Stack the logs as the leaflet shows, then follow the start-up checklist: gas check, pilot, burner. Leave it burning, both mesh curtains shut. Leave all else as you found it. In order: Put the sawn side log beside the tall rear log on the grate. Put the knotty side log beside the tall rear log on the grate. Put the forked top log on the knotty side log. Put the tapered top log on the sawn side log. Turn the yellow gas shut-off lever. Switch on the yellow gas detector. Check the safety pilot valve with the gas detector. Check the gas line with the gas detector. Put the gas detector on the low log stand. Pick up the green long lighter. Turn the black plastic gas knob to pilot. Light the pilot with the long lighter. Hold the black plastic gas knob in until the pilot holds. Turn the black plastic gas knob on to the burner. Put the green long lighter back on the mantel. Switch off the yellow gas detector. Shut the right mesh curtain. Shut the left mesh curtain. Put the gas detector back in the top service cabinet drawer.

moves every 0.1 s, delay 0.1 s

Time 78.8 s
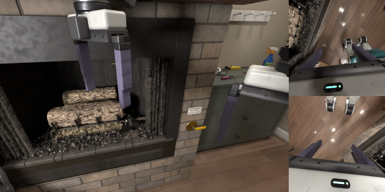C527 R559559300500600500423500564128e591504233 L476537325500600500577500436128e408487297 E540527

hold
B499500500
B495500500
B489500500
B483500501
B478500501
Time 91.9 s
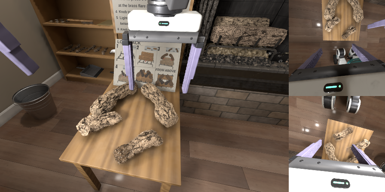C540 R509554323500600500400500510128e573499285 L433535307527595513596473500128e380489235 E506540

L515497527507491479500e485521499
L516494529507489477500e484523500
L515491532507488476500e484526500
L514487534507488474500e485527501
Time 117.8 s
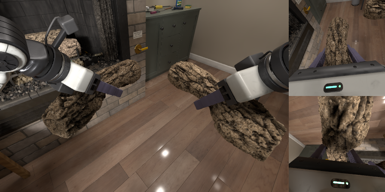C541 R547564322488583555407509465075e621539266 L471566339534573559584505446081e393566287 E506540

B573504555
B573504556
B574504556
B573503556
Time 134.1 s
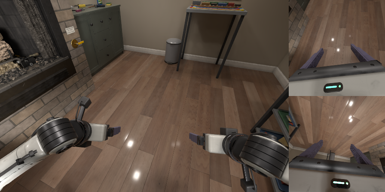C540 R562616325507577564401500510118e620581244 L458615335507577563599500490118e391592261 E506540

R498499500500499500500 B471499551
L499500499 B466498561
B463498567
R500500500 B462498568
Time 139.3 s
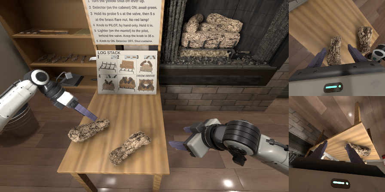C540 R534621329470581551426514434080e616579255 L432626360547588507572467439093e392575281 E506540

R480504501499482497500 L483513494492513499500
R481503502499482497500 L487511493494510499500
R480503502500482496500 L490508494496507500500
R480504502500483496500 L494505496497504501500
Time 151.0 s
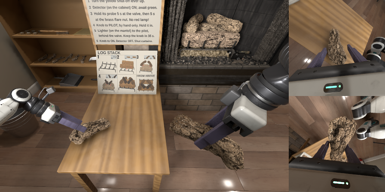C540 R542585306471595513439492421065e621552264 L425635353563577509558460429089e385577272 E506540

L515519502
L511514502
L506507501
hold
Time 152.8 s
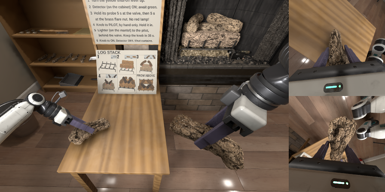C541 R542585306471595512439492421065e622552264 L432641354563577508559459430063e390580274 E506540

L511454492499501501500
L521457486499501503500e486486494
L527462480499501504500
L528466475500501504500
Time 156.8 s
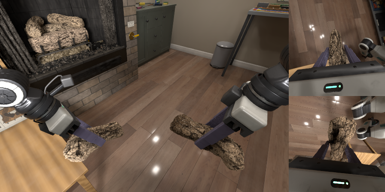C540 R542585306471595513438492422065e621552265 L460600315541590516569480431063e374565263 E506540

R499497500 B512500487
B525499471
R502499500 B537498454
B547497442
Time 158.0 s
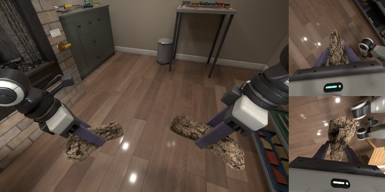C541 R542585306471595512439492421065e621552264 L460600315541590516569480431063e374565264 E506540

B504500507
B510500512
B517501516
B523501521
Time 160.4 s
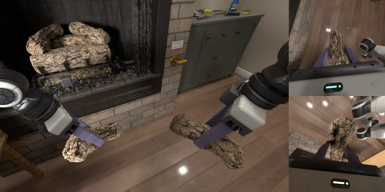C540 R542585307471595512439492421065e622552258 L460600315541590516569480431063e374564263 E506540

B571505568
B570504566
L499497499 B568504564
B566504562
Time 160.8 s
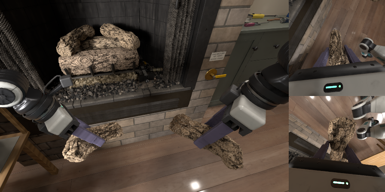C540 R542585307471595512439492421065e622552258 L460600315541590516569480431063e374564263 E506540

B563504560
B561503558
B558503555
L500498500 B554502552
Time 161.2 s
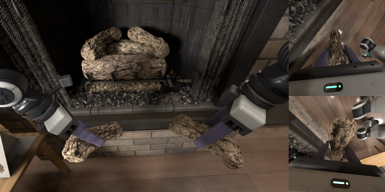C540 R542585306471595512439492421065e622552259 L459600315541590516569480431063e374564263 E506540

B550502548
B547502544
R501498499 B543502540
B538501536
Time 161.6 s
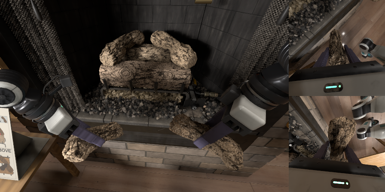C541 R542585306471595512439492421065e622552260 L460600315541590516569480431063e374564263 E506540

L500497499 B533501532
B529501528
R500497499 B524500523
B519500518
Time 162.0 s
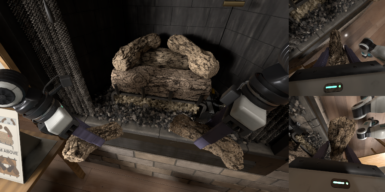C541 R542585306471595512439492421065e622552262 L460600315541590516569480431063e374564263 E506540

L501497499 B514500513
B509500508
hold
R501497499
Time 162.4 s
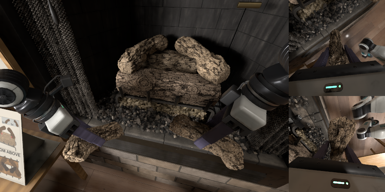C541 R542585306471595512439492421065e621552264 L460600315541590516569480430063e374564263 E506540

hold
hold
hold
R496491514504503499500
R490483529509506498500
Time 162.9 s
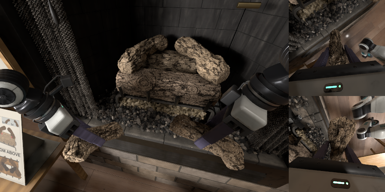C540 R542584307471595513438492422065e620551266 L460600315541590516569480430063e374564264 E506540

R486477540512508497500
R484474546514509496500
R481472549516509496500
R479471549517509497500
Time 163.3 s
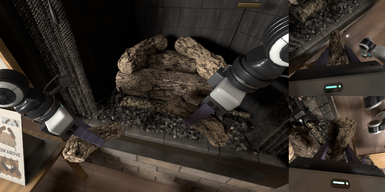C540 R537577323478593531430507429065e613548275 L460600315541590516569481431063e374564264 E506540

R479471549518508498500
R479472548518508498500
R479473548518508499500
R479473548518507499500
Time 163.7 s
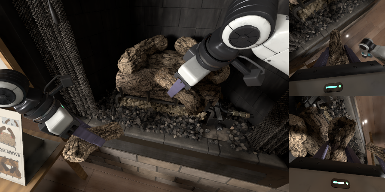C540 R526565347489581558422529445065e597541287 L460600315541590516569481431063e374564264 E506540

R481474549518507499500
R481475549518508500500e470492513
R482477550518509500500e468493512
R483478551518510500500e465494511
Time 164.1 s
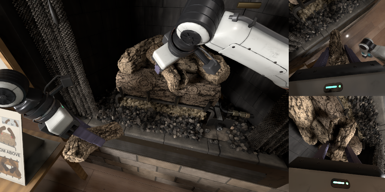C540 R518556366497566575417541461065e587538292 L460600315541590516569481431063e374564264 E506540

R486480552517510500500e464495509
R488483550515510500500e462496507
R492492539512507500500e469500505
R496501527508504500500
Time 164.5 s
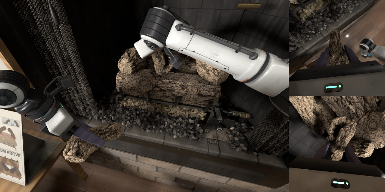C541 R512550389510546588413547485065e570537296 L460600315541590516569480431063e374564263 E506540

R501508516504502500500
R502508508
R501504502
R501499500501500500500
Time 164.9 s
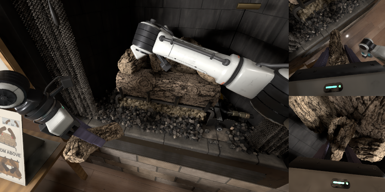C541 R511553397514540590413548492065e564539297 L460600315541590516569480431063e374564263 E506540

hold
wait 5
R500496499
hold
hold
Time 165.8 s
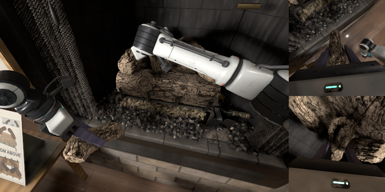C540 R511554397514540590413548492065e565540297 L460600315541590516569480431063e374564263 E506540

hold
R500499499501500500511
hold
hold
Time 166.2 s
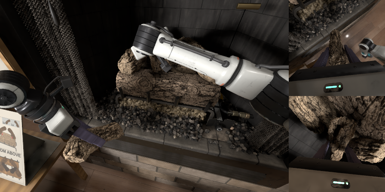C540 R511554397514540591413548492065e565540297 L460600315541590516569480431063e374564263 E506540

hold
hold
hold
R500499494
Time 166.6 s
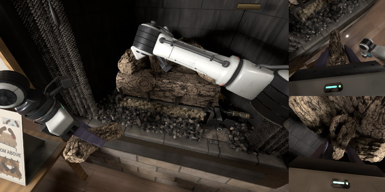C540 R511553397514539591413548492076e565540297 L460600315541590516569480430063e374564263 E506540

R499495484
R496490476
R493488472499500501500
R488488467497499504500e503492500 Le500499501
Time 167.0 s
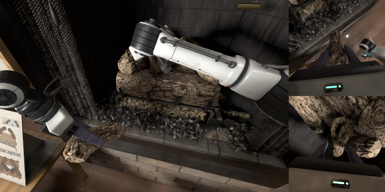C540 R510550390513539591412548492076e567539297 L460600315541590516569480430063e374565263 E506540

R482488461495499508500e500491500
R480488456492498511500 L504491503502499500500
R481489452490497513500 L511482510506499501500
R487491453489497514500 L518472517510498502500
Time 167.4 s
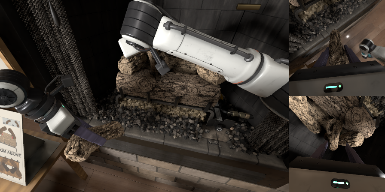C540 R502545372505549587407535486076e568537297 L461599316541589518570482431063e374565264 E506540

R495494456488497514500 L524464522513497502500
R504496460487497514500 L528460524516497502500
R511499464487498514500e522506497 L530460524516498502500
R519503468487498514500e530507494 L531461523516498502500
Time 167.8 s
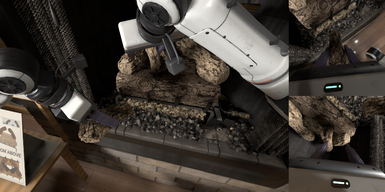C540 R502542352487564576403508477076e574539296 L474582327536584541573502432063e388565283 E506540

R526507471488498515500e537515490 L533462523516498503500
R533512474488500515500e538525487 L536463523517499503500
R539518477488501515500e539531482 L537465523518500503500
R542523480488501514500e544534475 L538469524517501503500
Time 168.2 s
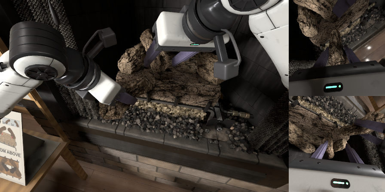C540 R516546340471571564404483477076e591548290 L489566338530572562574523437063e406558299 E506540

R543526482490503513500e543533469 L540471525517502502500
R542528483491504511500e539533465 L541474526518503502500
R541531483492504510500 L541478528518503502500
R540532483492505509500 L541481529518503501500
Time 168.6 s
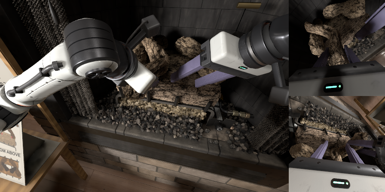C540 R532557333462573557408465484076e605560279 L505557348530558576571540442063e418554304 E506540

R539532483493506507500 L541484530518504500500
R539533482494507506500 L541487532518505500500
R538533480494507505500 L541490534517505500500
R537533479494507504500 L539492534516505500500
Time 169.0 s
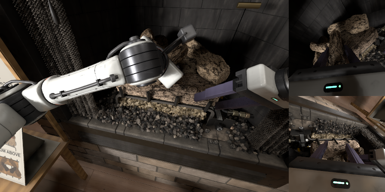C540 R552573324459574553412452498076e623571250 L526551364535534588567556452063e432554307 E506540

R536533479494507503500 L537494534516505499500
R534531478495507503500e516497442 L534496533516505499490e518505500
R531529478496507502500e505508450 L531498530514504499490e518505498
R531528477496507500500e491524459 L527499528512504499490e518506498
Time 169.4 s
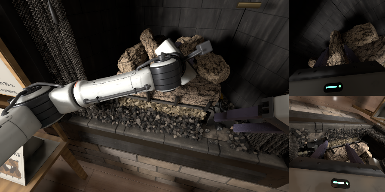C540 R566586315461576552415449510076e629572225 L541549378541513590565565461062e441556307 E506540

R534529475495508500500e484529459 L520506522509503499500e514508497
R536531473495509499500e482525456 L511512516505502499500
R538530471495509497500e480522456 L505513510
R539528469496508496500 L500511507501500500500
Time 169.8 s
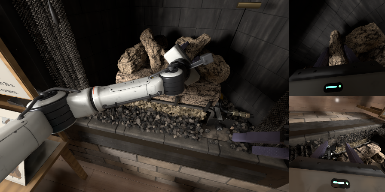C540 R580597305467579552416450522076e624582211 L548553385544505589565567464062e446559306 E506540

R541527468496508496500
R542525468496508495500 L499501501
R544522470497508493500
R546520471497508492500
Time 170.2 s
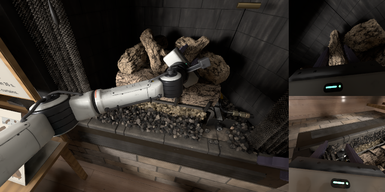C540 R598608292478583552416457534076e613588193 L548555387544504590565567465062e446561305 E506540

R548517472498507491500
R549514474499506491500
R551511478500506490500
R554509481501506489500
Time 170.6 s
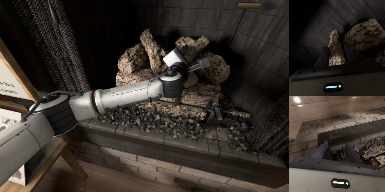C540 R619615280494585552415468542076e604589181 L548555387544504590565567465062e446561305 E506540

R555507485502505488500
R556505490503504488500
R556505494504504488500
R556505497505504488500
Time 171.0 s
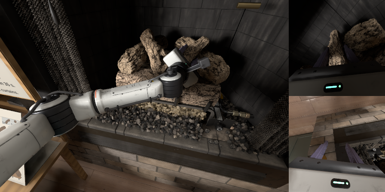C540 R644617275512583555414481547076e601589177 L548555387544504590565567465062e446561305 E506540

R557506499505504488500
R557508501505504488500
R554510503506505488500
R551511503505505489500
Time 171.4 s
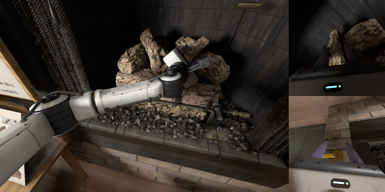C540 R669621274529575560414492551076e601591180 L548555387544504590565567465062e446561305 E506540

R541510502504504491500
R529508503503503493500
R515504502502502496500
hold
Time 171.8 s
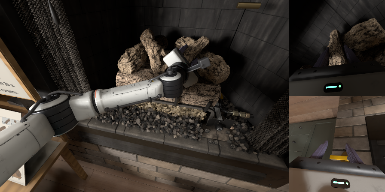C540 R685625275540567562416500555076e602593184 L548555387544504590565567465062e446561305 E506540

R500500500500501500500
hold
hold
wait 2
R499500501 L500498499
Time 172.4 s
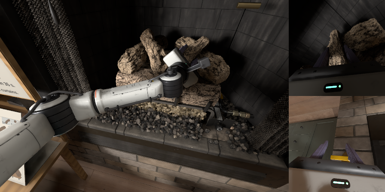C540 R685625275541567562417500556076e602594185 L548555387544504590565567465062e446561305 E506540

R499501501
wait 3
R500499500500500500460 L500498500501500500511
R500499500500500500460
R500499500500500500460
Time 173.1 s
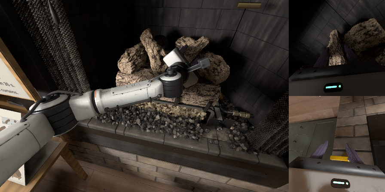C540 R685625276541567562417500556076e602594185 L548555387544504590565567465062e446561305 E506540

hold
R500500500500500500460
R500501500500500500463 L501503499
hold
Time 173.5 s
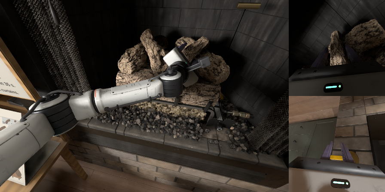C540 R685625276541567562417500556032e602594185 L548554387544503590565568465072e446560306 E506540

hold
hold
hold
L498503495
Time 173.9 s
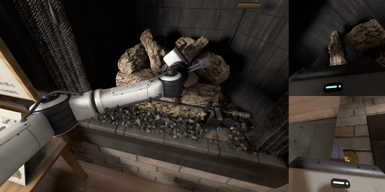C540 R685625276541567562417500556000e602594185 L548554387544503590565567466072e446561306 E506540

L494503485
L489501478499500501500
L486501476499499500500
L481504473496497498500e483507498
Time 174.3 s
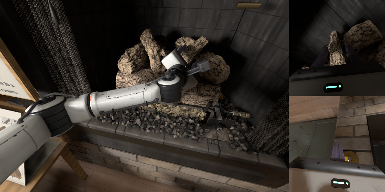C540 R685625276541567562417500556000e602594185 L545555381544504590565568465073e443562305 E506540

L473509469492495496500e482508497
L466514468489493494500e482512495
L462519471487491493500e483515493
L460524475485490493500
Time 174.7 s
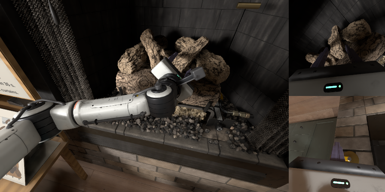C540 R685625276541567562417500556000e602594185 L534558367539511591571560463073e435566304 E506540

L459527479485490493500
L458528482486490493500
L457530483485490493500e479515488
L457532484485489493500e478514487
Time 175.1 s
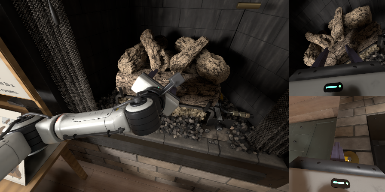C540 R685625276541567562417500556000e602594185 L517569357528527592582544462073e426574299 E506540

L457533486485489494500e477515485
L457534486485490494500e475513483
L458534485485490494500e473511482
L459534485485490494500
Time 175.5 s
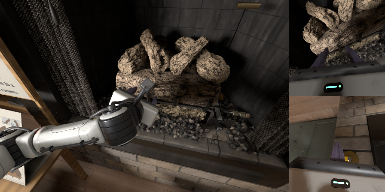C540 R685625276541567562417500556000e602594185 L496585349518547586591525468073e412581290 E506540

L459534484485490495500
L459534483485491495500
L459534482485491495500
L460533480485491496500
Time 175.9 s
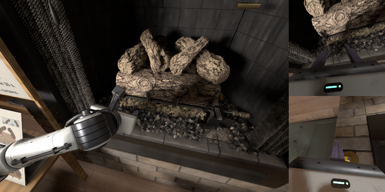C540 R685625276541567562417500556000e602594185 L480599343512563577596512476073e403584283 E506540

L463532477485491496500
L468527479487492497500e476494480
L475521484490494498500e481493486
L484513490493496499500
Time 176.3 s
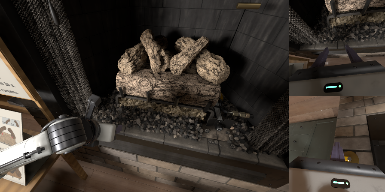C540 R685625276541567562417500556000e602594185 L464612334507577563599502487073e390583272 E506540

hold
L499501499
hold
hold
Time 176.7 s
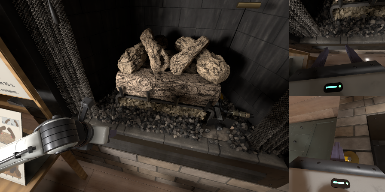C540 R685625276541567562417500556000e602594185 L460615331506581559600500490073e387582269 E506540

hold
hold
L500500501
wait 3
R504501512
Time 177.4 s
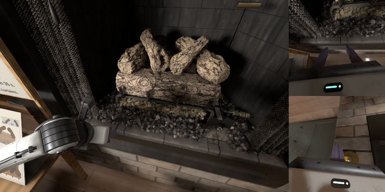C540 R685625276541567562417500556000e602594185 L460615331506581559600500490073e387582269 E506540

R508500524
R511495522
R512488514
R510482506
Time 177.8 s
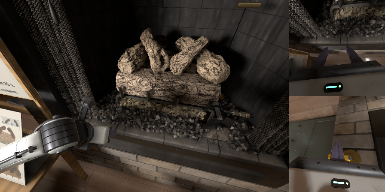C540 R688624283541567562417500556000e607593190 L460615331506581559600500490073e387582269 E506540

R508478501
R508470500
R506465501
R501467503
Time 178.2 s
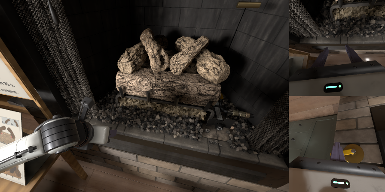C540 R691617284540568561417500555000e611590192 L460615331506581559600500490073e387582269 E506540

R496468505
R492468506
R489470507
R486475508
